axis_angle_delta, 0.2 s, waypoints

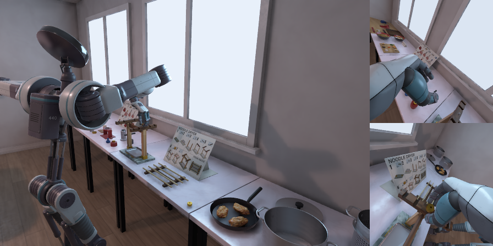R 627 10 1108, -1 1 -100, -20 -98 -1, 34, tips 21 31 153, 33 85 154, 9 86 154. L 615 432 1229, 58 -58 -58, -70 -71 1, 47, tips 21 -24 153, 30 -91 155, 6 -91 154. Base. Camera -675 -1155 1577, 83 50 -26, 53 -85 3

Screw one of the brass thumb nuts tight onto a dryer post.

right position: 0.0 -0.1 0.1; rotation: -0.01 -0.02 1.00 29.5; gripper: 3.4; thumb: 0.0 0.1 0.0; index: 0.0 0.0 0.0; middle: 0.0 0.0 0.0
left position: 0.0 -0.1 0.1; rotation: 0.66 -0.72 0.23 0.1; gripper: 4.6; thumb: 0.0 0.0 0.0; middle: 0.0 0.0 0.0
base: 0.0 0.0 0.0
